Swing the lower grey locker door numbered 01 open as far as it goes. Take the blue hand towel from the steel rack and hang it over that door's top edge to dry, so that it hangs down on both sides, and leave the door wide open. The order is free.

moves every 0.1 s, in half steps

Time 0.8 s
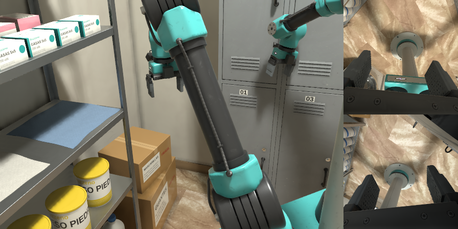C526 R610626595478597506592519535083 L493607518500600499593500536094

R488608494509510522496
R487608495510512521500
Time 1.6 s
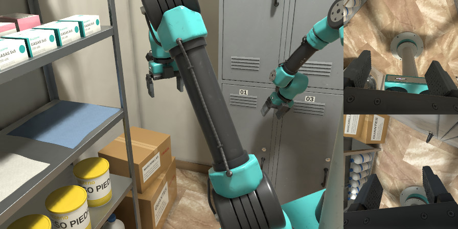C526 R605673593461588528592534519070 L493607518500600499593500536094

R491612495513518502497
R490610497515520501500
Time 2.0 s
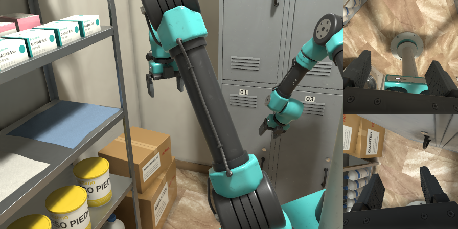C526 R603697592467584543594532510063 L493607518500600499593500536094

R494608495516520490497
R494608495517520488500
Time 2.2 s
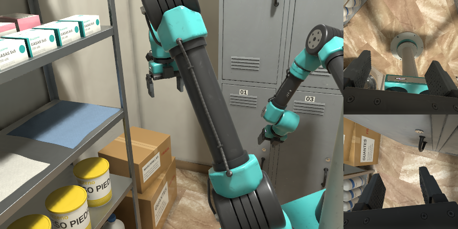C526 R602708591474582551596528504060 L493607518500600499593500536094

R494610495520520488497
R493608496522518484500
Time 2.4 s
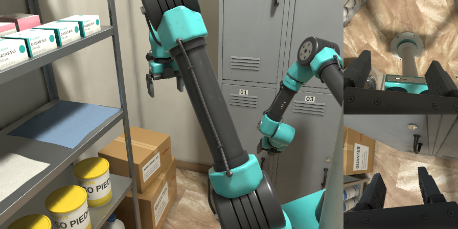C526 R602720591482579558597523499057 L493607518500600499593500536094

R494610495522518482497
R496606496523520480500
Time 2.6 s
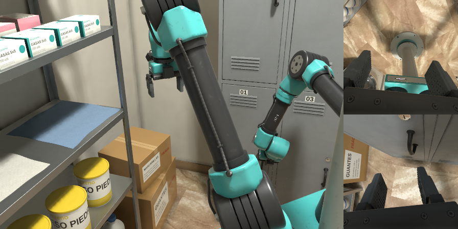C526 R601732590491575566598517494054 L493607518500600499593500536094

R496600496524520479497
R496594496526520480500
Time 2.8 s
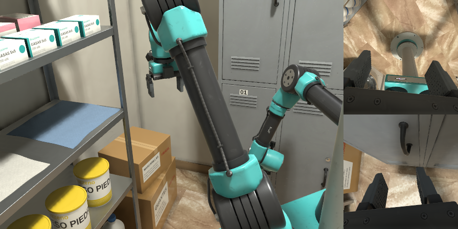C526 R601743590502569572599510488051 L493607518500600499593500536094

R496590496526518480500
R496576496522516482500
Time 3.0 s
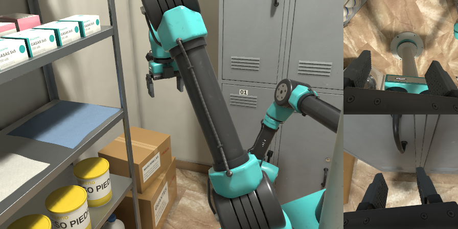C526 R601750590510563577599505484051 L493607518500600499593500536094

R495554497518514487500
R496532500513508491500
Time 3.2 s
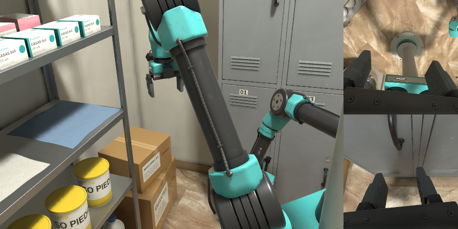C526 R600757589518556581597501478051 L493607518500600499593500536094

hold
hold
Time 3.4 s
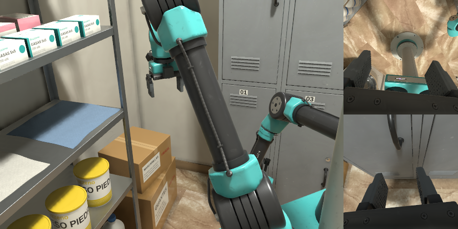C526 R600758589519554582597500477051 L493607518500600499593500536094

R500500500
R500500500500500500493
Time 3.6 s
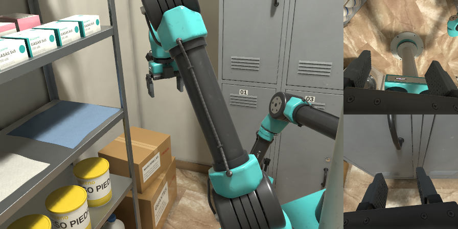C526 R600758589519554582597500477051 L493607518500600499593500536094

R503500521
R508498555
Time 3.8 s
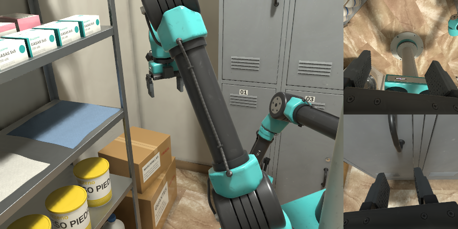C526 R601758593519554582597500477044 L493607518500600499593500536094

R513496572500500500495
R514496570
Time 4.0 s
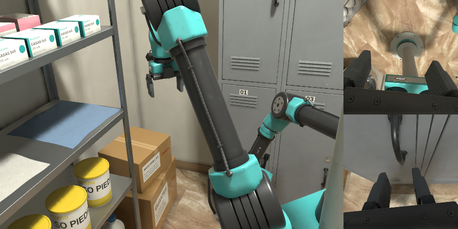C526 R602758601519554582597500477039 L493607518500600499593500536094

R515500559500500500497
R514502547500500500495
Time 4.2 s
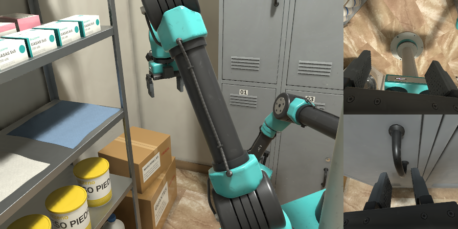C526 R604758607519554582597500477034 L493607518500600499593500536094

R511504535
R510504525
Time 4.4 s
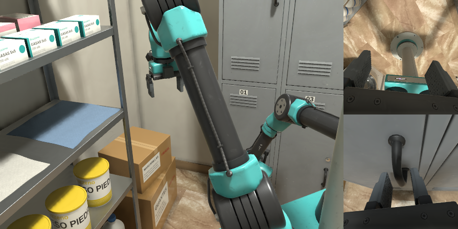C526 R605758610519554582597500477034 L493607518500600499593500536094

R506502514
hold
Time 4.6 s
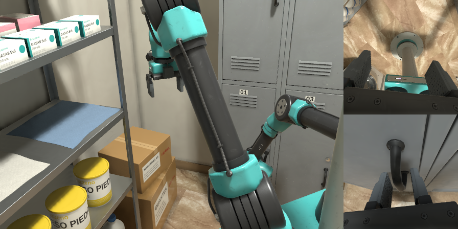C526 R605758611519554582597500477034 L493607518500600499593500536094

hold
R500500500500500500493
hold
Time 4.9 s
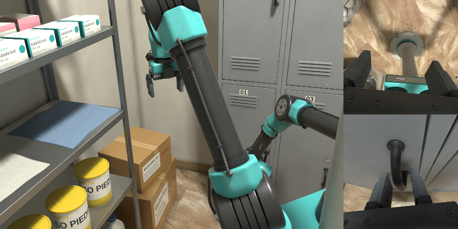C526 R605758611519554582597500477034 L493607518500600499593500536094

R500500500500500500493
R500500500500500500493
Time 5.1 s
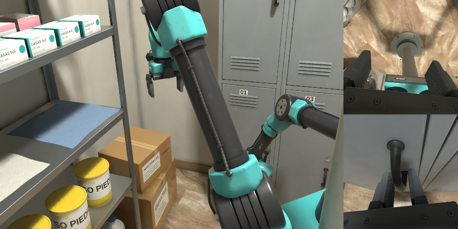C526 R605758612519554582597500477027 L493607518500600499593500536094

hold
R500500500500500500493
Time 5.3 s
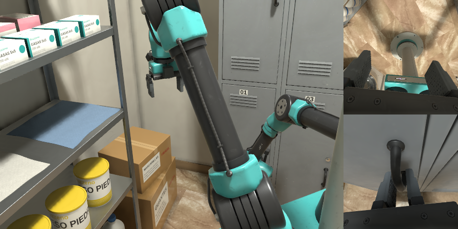C526 R605758612519554582597500477020 L493607518500600499593500536094

hold
R500500500500500500495
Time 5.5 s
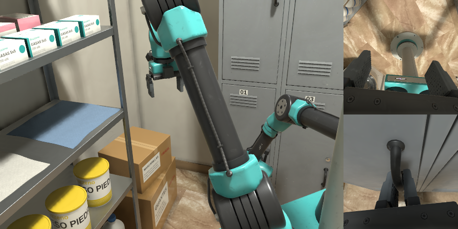C526 R605758611519554582597500477013 L493607518500600499593500536094

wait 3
R500500500500500500496
hold
hold
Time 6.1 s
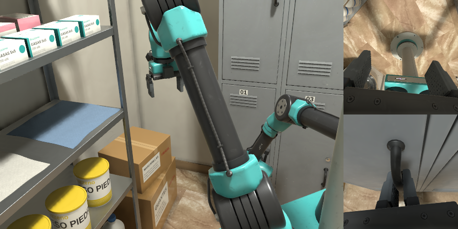C526 R605758612519554582597500477012 L493607518500600499593500536094

R488500483500502500500
R476500463500506500500
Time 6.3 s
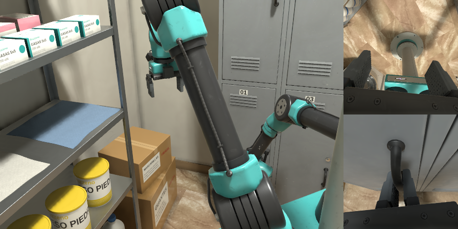C526 R604758610520554582597500476012 L493607518500600499593500536094

R457500447500508500500
R444500438500510500500
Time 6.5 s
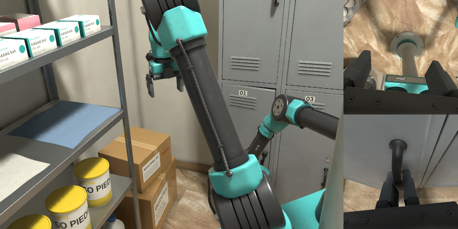C526 R601758605523554581596500473012 L493607518500600499593500536094

R431500436499510502500
R428500443499512502500
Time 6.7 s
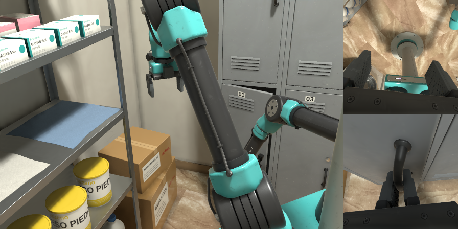C526 R596758599526554580595499470013 L493607518500600499593500536094

R422500450502512501500
R419500457502510501500
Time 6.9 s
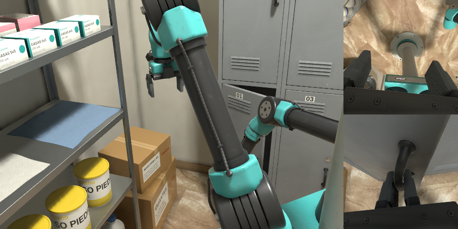C526 R586758592531555578593499463013 L493607518500600499593500536094

R416500467502510501500
R412500471501510503515
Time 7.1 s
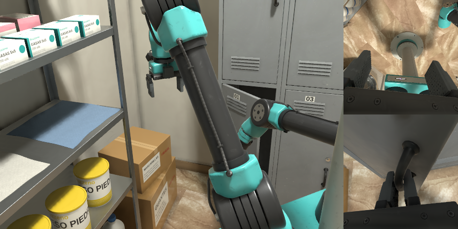C526 R578758587535555576591499459013 L493607518500600499593500536094

R418500481501508503500
R426500487501506503500
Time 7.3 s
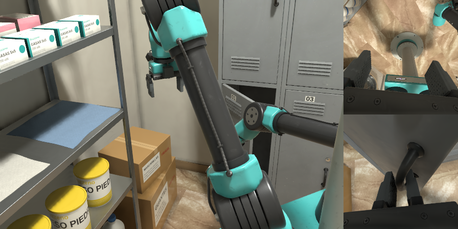C526 R571758585537555575590499457019 L493607518500600499593500536094

R441492479499500502500
R455482470499490502500
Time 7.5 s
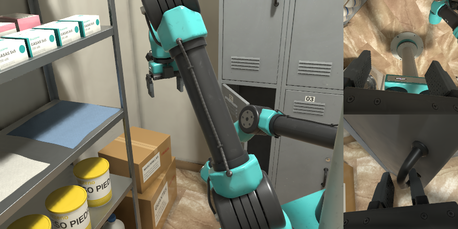C526 R562758583538555575589500455028 L493607518500600499593500536094

R471470461496480503500
R486464453495470502500
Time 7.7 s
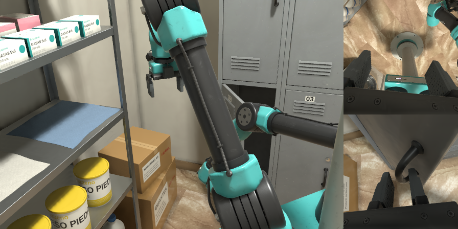C526 R558755578532556576592500462028 L493607518500600499593500536094

R518466455495464502500
R544472462495462502500
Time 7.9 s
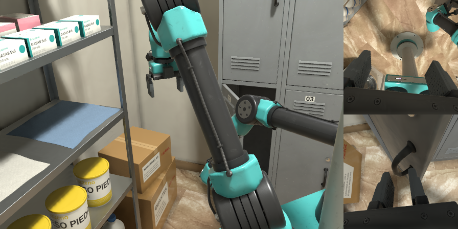C526 R560751573521558579597500474028 L493607518500600499593500536094

R557474466496462500500
R560474470496462500500
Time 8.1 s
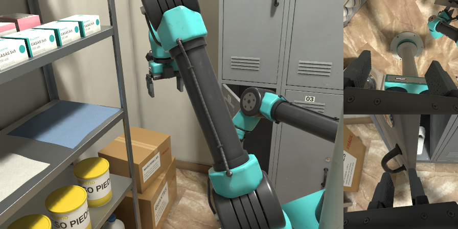C526 R566748570509559580599500489028 L493607518500600499593500536094

R560474479494462499500
R558472491494464499500
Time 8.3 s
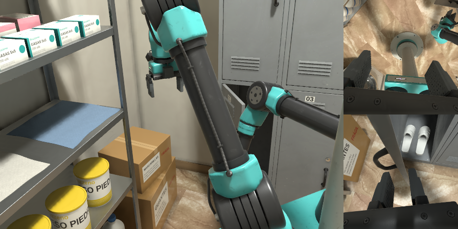C526 R573745567498561579600500503028 L493607518500600499593500536094

R558472505494464499500
R559472516494462499500
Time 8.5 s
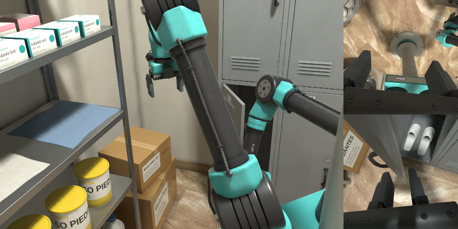C526 R579742567487563576599500517028 L493607518500600499593500536094

R553470529494462499500
R541470539494462499500
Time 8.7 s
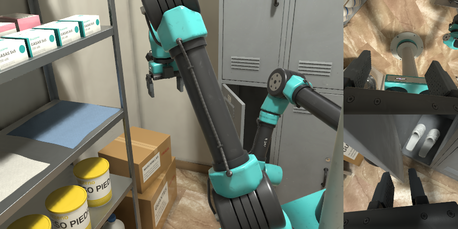C526 R583739569479565573596500528028 L493607518500600499593500536094

R510474559496466498500
R477478571498474499500
